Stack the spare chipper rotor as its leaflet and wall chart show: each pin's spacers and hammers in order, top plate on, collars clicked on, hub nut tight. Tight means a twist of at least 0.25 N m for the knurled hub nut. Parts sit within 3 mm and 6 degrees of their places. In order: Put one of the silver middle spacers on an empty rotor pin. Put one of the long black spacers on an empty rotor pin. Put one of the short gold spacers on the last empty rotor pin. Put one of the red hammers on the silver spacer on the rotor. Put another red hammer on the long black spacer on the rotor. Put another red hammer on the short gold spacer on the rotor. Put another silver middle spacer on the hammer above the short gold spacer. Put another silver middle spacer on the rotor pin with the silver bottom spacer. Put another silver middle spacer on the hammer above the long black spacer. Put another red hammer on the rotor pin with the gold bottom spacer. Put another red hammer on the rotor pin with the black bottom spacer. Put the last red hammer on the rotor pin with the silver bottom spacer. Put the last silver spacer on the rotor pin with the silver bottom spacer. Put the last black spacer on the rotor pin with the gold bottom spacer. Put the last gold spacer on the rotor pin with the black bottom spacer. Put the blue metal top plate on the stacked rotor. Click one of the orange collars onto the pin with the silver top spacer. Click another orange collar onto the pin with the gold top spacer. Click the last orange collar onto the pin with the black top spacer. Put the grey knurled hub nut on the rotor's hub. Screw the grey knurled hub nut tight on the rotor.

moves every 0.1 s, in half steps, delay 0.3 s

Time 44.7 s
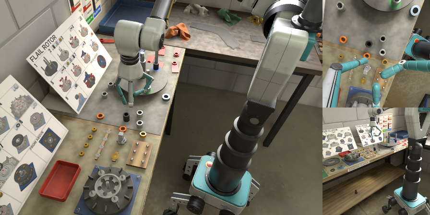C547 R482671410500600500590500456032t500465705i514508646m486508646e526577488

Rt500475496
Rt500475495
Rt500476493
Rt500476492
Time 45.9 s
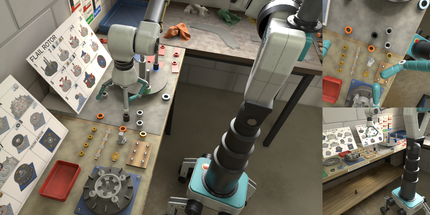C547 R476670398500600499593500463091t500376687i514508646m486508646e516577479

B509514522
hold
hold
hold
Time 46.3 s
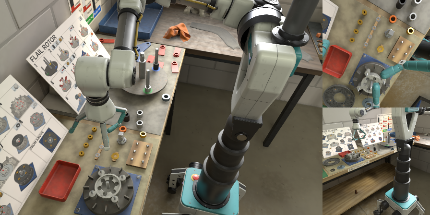C547 R464672365501600501597500476092t500375686i514508646m486508646e493577453

hold
hold
hold
hold
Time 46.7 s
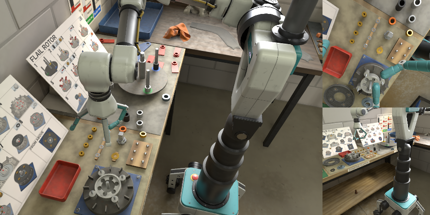C547 R465671370500600499597500476092t500375686i514508646m486508646e492576455

hold
hold
hold
R492496523497506500500 B500500500
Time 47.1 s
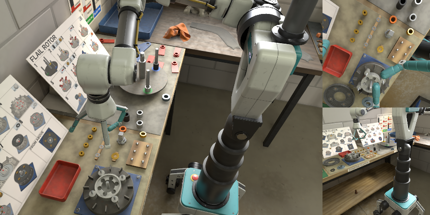C547 R465671367500600500597500476092t500375686i514508646m486508646e491577453

R479494547494512499500
R455490581490518497500
R430488602488522494500
R405488608489520495500e519512578
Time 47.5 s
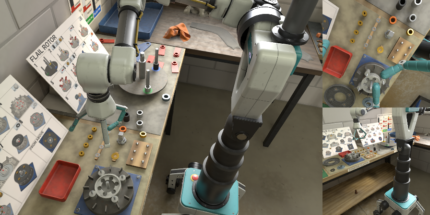C547 R464671369500600499597500475092t500375686i514508646m486508646e491577454

R386490599492518496500e513514550
R374492585493514497500
R367498575495512496500
R371520570496510498500e488540477
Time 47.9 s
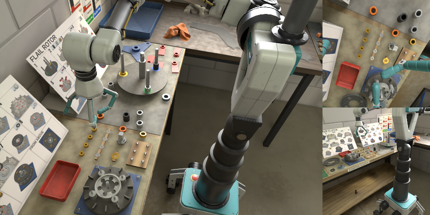C547 R452669386503600492593495464092t500375686i514508646m486508646e494579468

R381548563496510498500e486550463
R401580554497508500500e483566456
R423604540498506501500e486576453
R448602527
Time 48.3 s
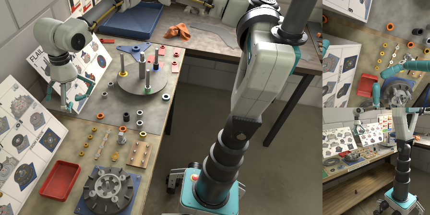C547 R429670399505599488590491457092t500375686i514508646m486508646e494583469

R468580518
R486546508500502503500
hold
hold
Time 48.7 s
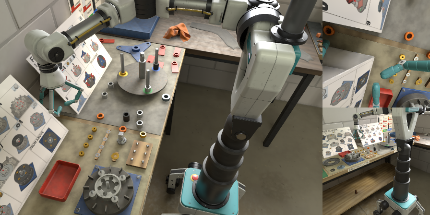C547 R416687406505599487588489455092t500375686i514508646m486508646e491595462

R500498497501500502500
hold
hold
Rt500487491i493496505
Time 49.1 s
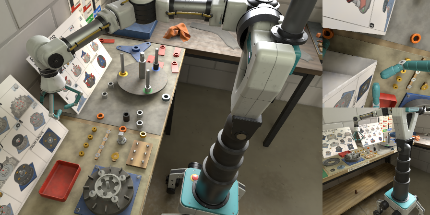C547 R415691407505599486588490454092t500375686i514508646m486508646e491599460

hold
R503498498i496498505
Ri500500506
Ri509505508
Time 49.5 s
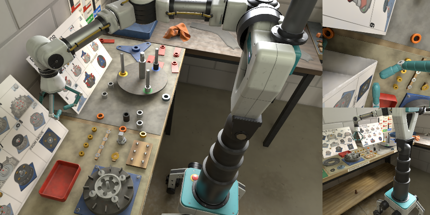C547 R415691407504599487588490454095t500367680i510506650m486508646e491599460

Ri513508508
Ri514508508
Ri513507507
Ri510505506
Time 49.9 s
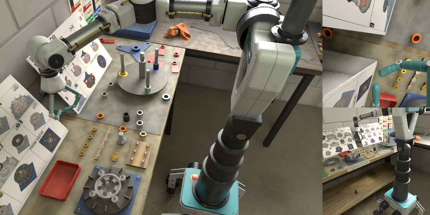C547 R415691407504599487588490454100t500362677i514508659m486508646e491599460

Ri508505505
Ri506504505
Ri505503505
Ri505503505
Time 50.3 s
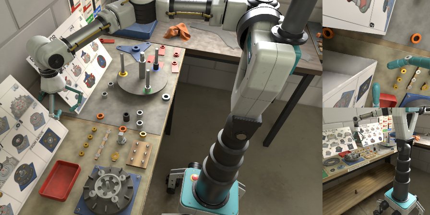C547 R415691407504599487588490454113t500362677i530517668m486508646e491599460

Ri505503505
Ri505503505
R503496498i505503504
Ri506503504
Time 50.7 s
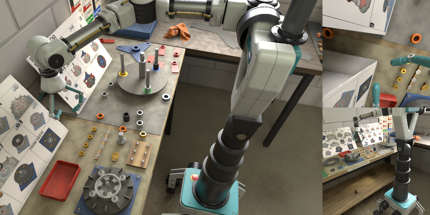C547 R415691407504599487588490454119t500362677i537522675m486508646e491599460

R502494499i506504504
Ri506504504
Ri506504503
Ri507504503
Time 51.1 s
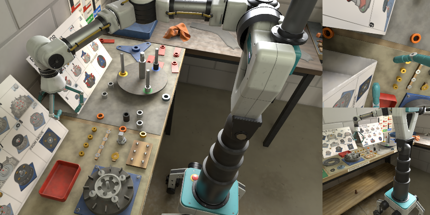C547 R415691407504599487588490454124t500362677i545526681m486508646e491599460

Ri507504503
Ri507503503
Ri507504502
R503502500503498500500i507504502
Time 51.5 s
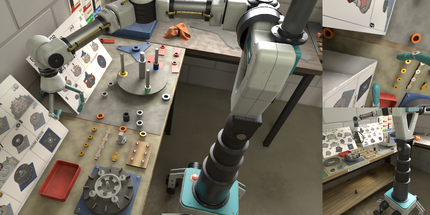C547 R415691407504599487588490454131t500362677i554531686m486508646e491599460

R502506503508494501500i507504502
R503514510514488502500i507504502
R503520518521484505500i507504501
R502524523525480504500i507504501
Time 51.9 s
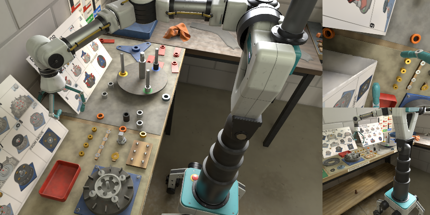C547 R415691407504599487589490455139t500362677i563537689m486508646e491599460

R501526526528478505500i507504501
R500526527530476503500i507504501
R501526526531476502500i507504500
R503528528530476501500i507504500
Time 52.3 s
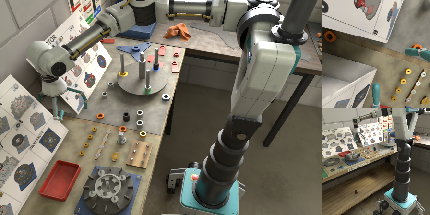C547 R415695412503600499593497463146t500362677i573542691m486508646e491599457

R503528525530476501500i507504499e496514456
R501528526530476498500i507504499e501516453
R501526526530478498500i507504499
R502524523528480497500i507504499
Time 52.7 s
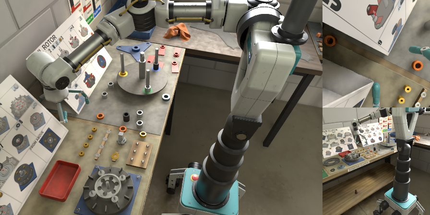C547 R414700418501599517597503476154t500362677i583548691m486508646e490601452

R501520519522484499500i507504499
R501512512514490500500i507504498
Ri507504498
R503500500i507504497
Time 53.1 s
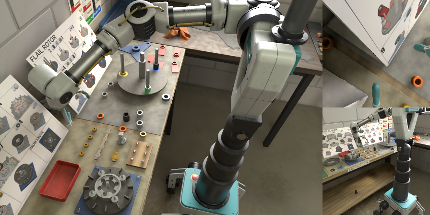C547 R414704423499594533599505490161t500362677i593553690m486508646e490604445

Ri507504497
Ri506504497
Ri506503498
R503500498i506503497
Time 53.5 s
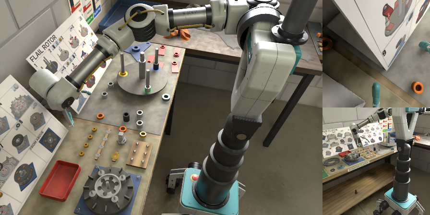C547 R414706425498593537600505493168t500362677i602559687m486508646e490606442

R503512498500498500500i506503497
R503524498i506504496
R503528498i506504496
R503524498i506503496
R503514498i504502497
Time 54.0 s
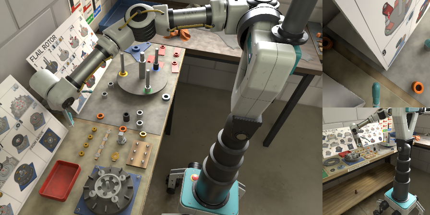C547 R414706425498593537600505493175t500362677i612564682m486508646e490606442

hold
hold
hold
R518498494
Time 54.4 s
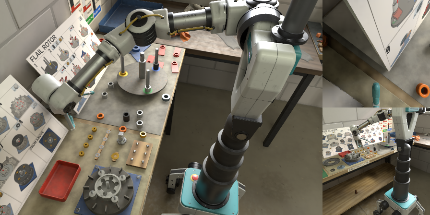C547 R414711425498593537600504494175t500362677i619569677m486508646e490609441

R536496492
R550492491498498497500e496476542
R555488490495498493500e499472543
R556486492493498490500
R554484493490498490500
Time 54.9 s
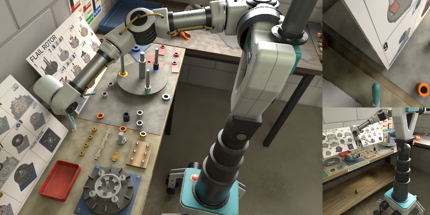C547 R416711424498593537600505494175t500362677i620569677m486508646e490608443

R554484493489496488500
R551484493489496488500
R553484492489496488500
R554484493489496488500
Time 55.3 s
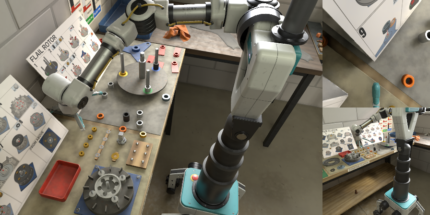C547 R426710423501594534600501495175t500362677i620569677m486508646e490603452

R554484493489496488500e506482535
R554484496489496488500e506486535
R553484494489496488500e506486533
R554486493489496488500
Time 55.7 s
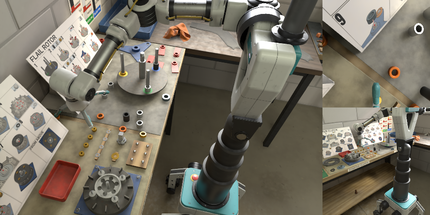C547 R435707421506596528600494498175t500362677i620569677m486508646e491600460

R553486494489496488500
R554488493490496490500
R555490490
R555494488
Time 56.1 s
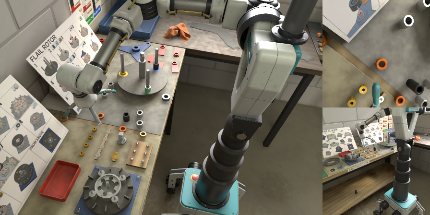C547 R444705420512597522599488501175t500362677i620569677m486508646e493597467

R557496486
R555498488
R553498489e504492512
R550498487
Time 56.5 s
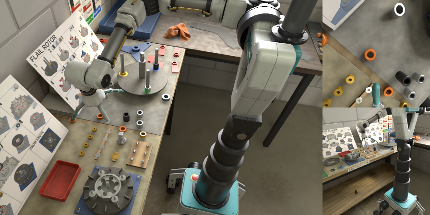C547 R453704419515597518599484504175t500362677i620569677m486508646e494596472

R535498490
hold
R506498498
hold
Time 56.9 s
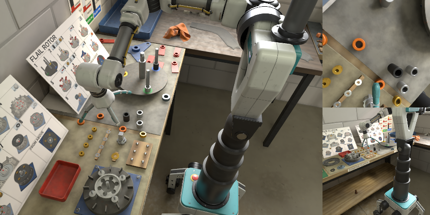C547 R462704417515597518599484504175t500362677i620569677m486508646e495595475

hold
hold
hold
R500476497
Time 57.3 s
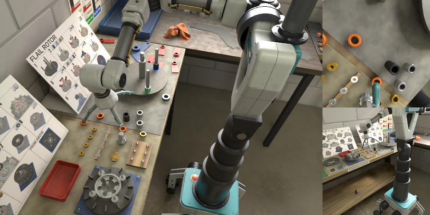C547 R465704417516597518599483504175t500362677i620569677m486508646e495595476

R500454497
R500430497
R504416499497500502500
R506392498493500507500e521438539
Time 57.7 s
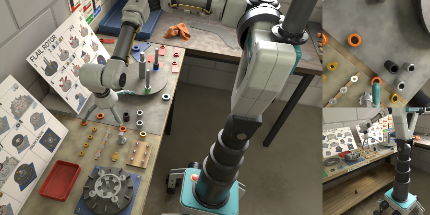C547 R465702417516597518599483504175t500362677i620569677m486508646e496594476

R508372501488502511500
R517356500486516515500e541418561
R526352499487534517500e549414561
R535354494488550518500
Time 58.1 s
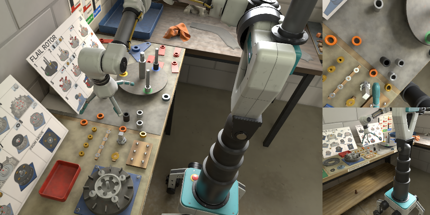C547 R465687416513598515599486504175t500362677i620569677m486508646e497587480

R541362493489558515500
R540386494489552513500
R531416495491540509500
R519452496495524503500
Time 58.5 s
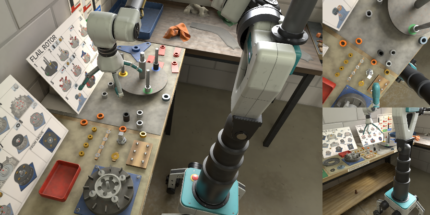C547 R468662416504600506599497485175t500362677i620569677m486508646e505572490

hold
R502492496
hold
hold
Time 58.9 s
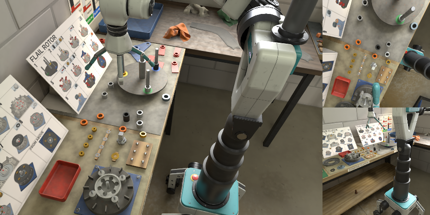C547 R473649415499600500593501463175t500362677i620569677m486508646e512564496

hold
Rt500502502i498499502m499501506
Rt500512508i490494508m488508528
Rt500526516i477487516m462522548
Rt500533517i470483518m445531542
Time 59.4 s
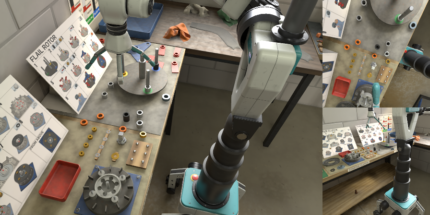C547 R473648415500600500593500462175t500362677i620569677m486508646e512563496

Rt500526512i476486513m455526520
hold
Rm488507500
hold
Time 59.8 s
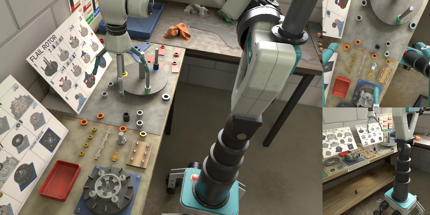C547 R473648415500600500593500462175t500395696i592553695m435537699e512563496

hold
B498497495
B492487481
B483474464
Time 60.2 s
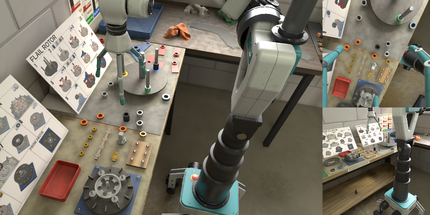C547 R473648415500600500593500462175t500403699i584548699m416548700e512563496

B476463450
B473459444
B475462448
B481472460
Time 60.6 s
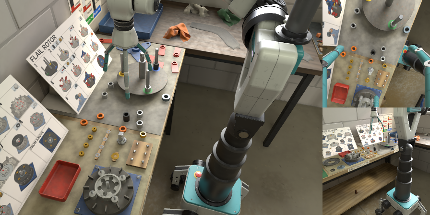C547 R480649426501600501590500456175t500403699i584548699m416548700e523563504

B490487478
hold
hold
hold
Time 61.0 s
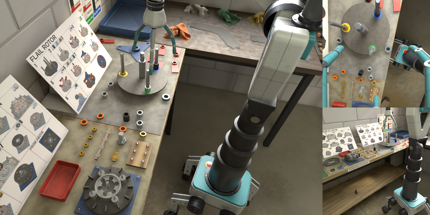C547 R501648457499600499583500444175t500403699i584548699m416548700e554564525

hold
hold
hold
hold
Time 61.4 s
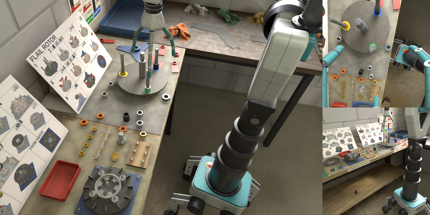C547 R499649452500600501583500444175t500403699i584548699m416548700e553563523

hold
hold
hold
hold
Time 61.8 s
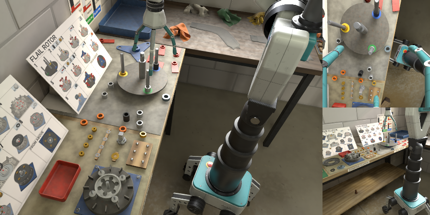C547 R500649455500600500583500444175t500403699i584548699m416548700e556563526

hold
R509494519500506500500t500505501i495498501m504498500
R518492546503512500500t500510501i490495501m508495500
R531500585506526500500t500512500i489494500m509495499
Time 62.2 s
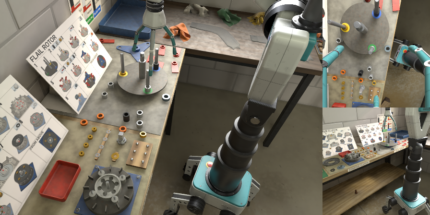C547 R500649454500600500583500444175t500403699i584548699m416548700e555563525

R541514613506538500500t500510499i491494499m509495499e584512562
R547528632508546500500t500510500i491494500m510495500e597520569
R549534639508546500500t500512500i490494500m511494500e602524566
R549536639508546500500t500512500i489494500m511494500e602532560
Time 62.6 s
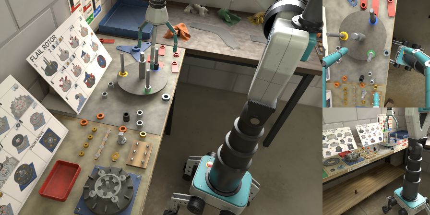C547 R503648463500600502577501436156t500416700i572542700m426542700e560564529

R549536639508546500500t500511500i490494500m510494500e605534554
R549536639509546502500t500512500i489494500m510494500e606536547
R549540636510546501500t500512500i489494500m510494500
R549548634510544504500t500511500i490494500m510494500
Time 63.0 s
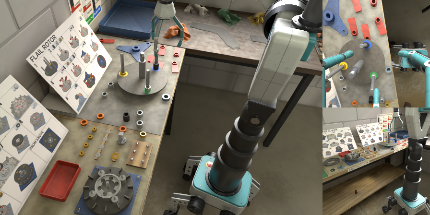C547 R511654488501600506557504418125t500431700i559534699m441535699e577567541

R546558631509544502500t500512500i490494500m510494500
R544570627510542504500t500512500i490494499m510494500
R543578623509540502500t500512492i490494489m510494493e574544516
R543584620510538504500t500512479i490494479m510494483
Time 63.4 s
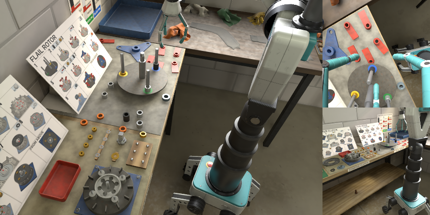C547 R519662512502600510533508406094t500447700i545526699m454527699e595574548

R541586618510538504500t500512470i491495472m510494472
R542588617510538504500t500504487i497499487m503498487
R542590614509538505500t500502491i498499491m502499488
R539594609509536505500t500504498i495497498m505497499
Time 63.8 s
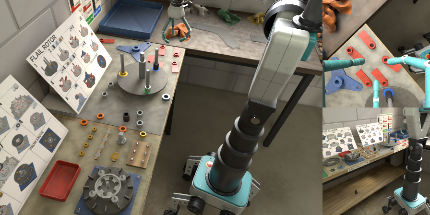C547 R526676534503599513509513401057t500465683i530517682m469518686e608582551

R536598595509532505500t500502495i499499496m501499495
R526590567507522504500m500500496
R516574539
R506546517t500499500i501501500m499501499
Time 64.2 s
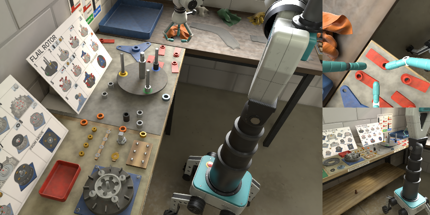C547 R533692554504599517486517402044t500471669i524514669m475514672e616590552

hold
hold
hold
hold
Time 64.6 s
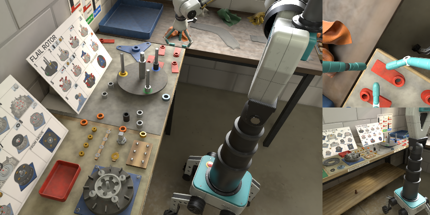C547 R536704562505598519479519404048t500470668i526515668m474515668e616594552

R498510496
R498524496
R498530496
R500528497
R503522497
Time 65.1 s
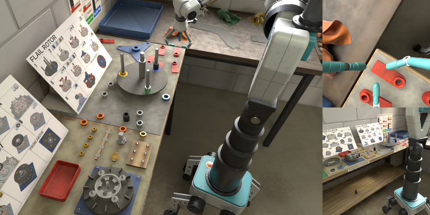C547 R536705562504598519479519404048t500470668i526515668m473515668e616595552

R503518497500500503500
R503512497
hold
hold
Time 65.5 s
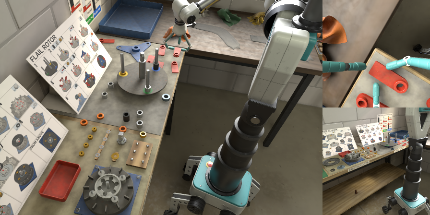C547 R536710562505598519479519404048t500470668i526515668m473515668e614596552

hold
R500498497t500503500i498498500m503499500
R500500497t500508500i493496500m507496500
R500502497t500512500i489494500m510494500
R501504499t500502499i498499499m502498499
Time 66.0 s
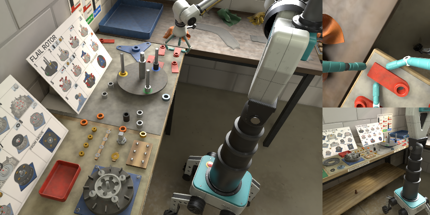C547 R536712562503598519479519404048t500470668i526515668m473515668e614597552

Rt500504496i491496495m509495495
Rt500511491i482492489m518491489
Rt500517489i475488485m525488485
hold
